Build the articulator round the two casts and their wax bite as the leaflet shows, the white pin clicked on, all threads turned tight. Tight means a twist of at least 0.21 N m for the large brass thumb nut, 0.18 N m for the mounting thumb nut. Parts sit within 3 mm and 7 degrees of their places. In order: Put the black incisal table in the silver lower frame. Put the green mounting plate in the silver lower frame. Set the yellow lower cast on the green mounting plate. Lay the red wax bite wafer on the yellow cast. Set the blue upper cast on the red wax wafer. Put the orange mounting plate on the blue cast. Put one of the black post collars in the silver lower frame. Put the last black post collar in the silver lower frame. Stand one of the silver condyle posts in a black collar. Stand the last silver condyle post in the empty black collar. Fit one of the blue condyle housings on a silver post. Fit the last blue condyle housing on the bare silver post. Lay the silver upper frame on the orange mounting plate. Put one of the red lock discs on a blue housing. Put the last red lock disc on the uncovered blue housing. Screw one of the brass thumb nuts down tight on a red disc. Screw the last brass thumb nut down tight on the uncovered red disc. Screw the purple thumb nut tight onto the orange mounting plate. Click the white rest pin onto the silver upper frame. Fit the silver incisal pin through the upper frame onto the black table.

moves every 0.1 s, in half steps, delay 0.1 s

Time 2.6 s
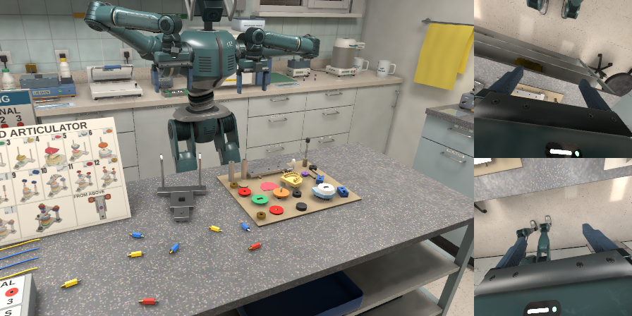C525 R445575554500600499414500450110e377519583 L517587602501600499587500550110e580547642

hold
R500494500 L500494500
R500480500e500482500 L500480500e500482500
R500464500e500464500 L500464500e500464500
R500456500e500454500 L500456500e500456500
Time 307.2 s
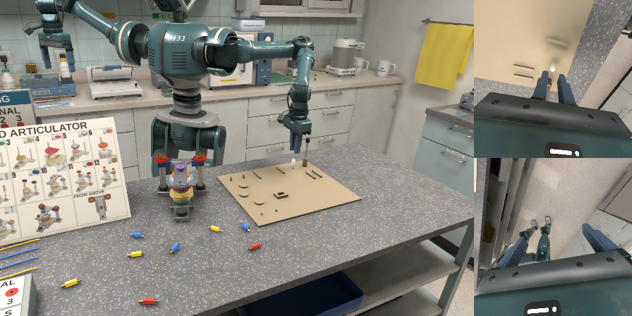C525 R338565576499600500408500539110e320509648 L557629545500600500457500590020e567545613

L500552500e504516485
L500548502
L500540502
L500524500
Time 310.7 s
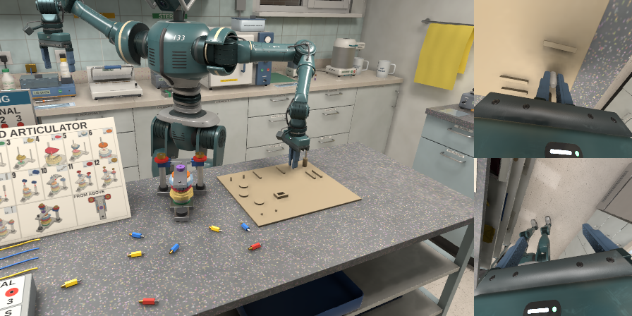C525 R338565576499600500408500539110e320508648 L557643544499600499458500591013e568548608

hold
L498464498
L495428495500498500500e494486525
L486418486500496500500e496490515
L472430469502492500500e501498492
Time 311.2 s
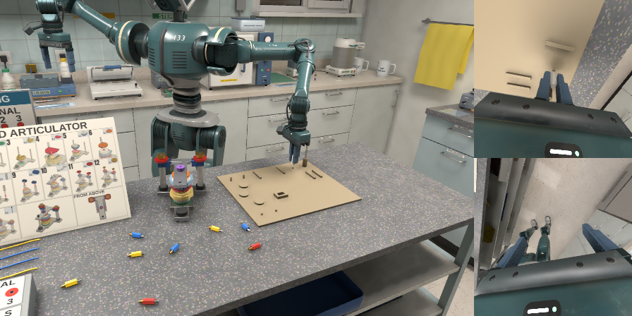C525 R338565576499600500408499539110e320509648 L556636544499600499457500590013e567546611

L450444446502486500500e507504455
L431456426500482500500e508510424
L416460416500480500500e507510406
L408462417500478500500e500512395
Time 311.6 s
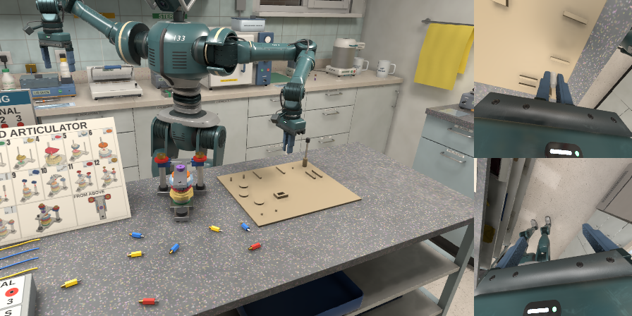C525 R338565576499600500408499539110e320509648 L547623534499600500449500586013e568547603

L402462418500476500500e491510387
L401464422500476500500e481510386
L398464427500476500500
L393462431500476500500
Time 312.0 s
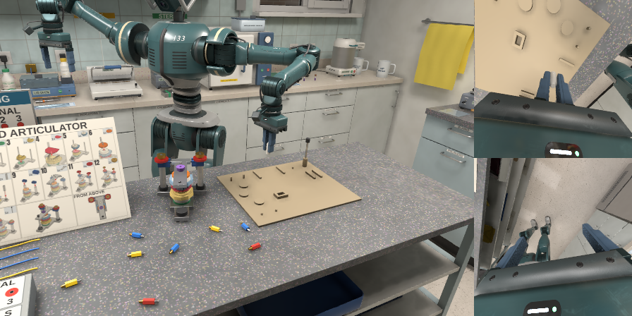C525 R338565576499600500408499539110e320509648 L526615517500600500436499577013e567549580

L391462436500476500500
L388462440500476500500
L387462446500478500500
L384462450500478500500
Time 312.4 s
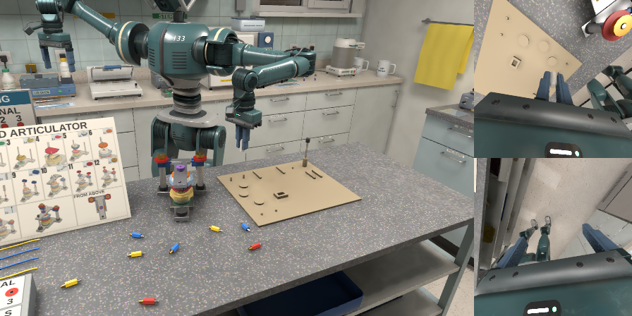C525 R338565576499600500408499539110e320509648 L503607503500600501423499564013e557549556

L381462455500476500500
L383464461500476500500e417484422
L392466469500480500500e419480435
L403472473498482500500
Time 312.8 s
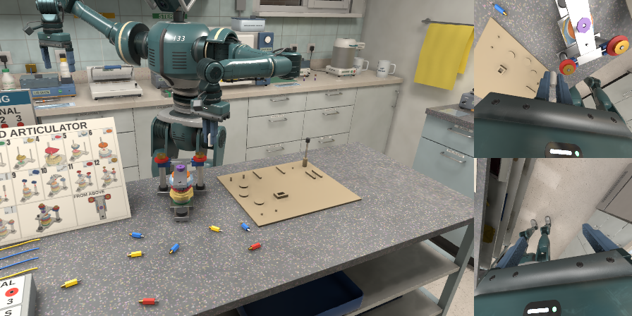C525 R338565576499600500408499539110e320509648 L478598494500600502413499550013e540547537

L422492480498486500500
L441512487500490502500
L465540492500494502500
L482558497500496500500
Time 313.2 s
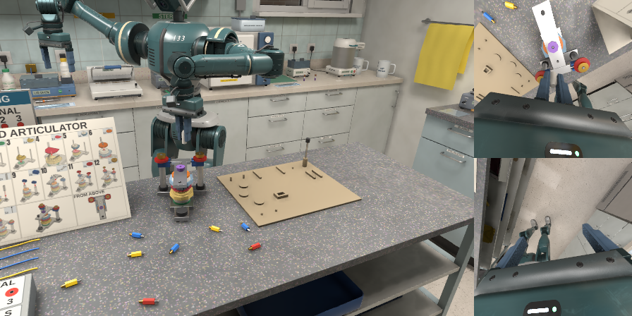C525 R337565576499600500408499539110e320509648 L461596490500600501409499540013e526545528

L494556499
L500542500
L502522500
hold
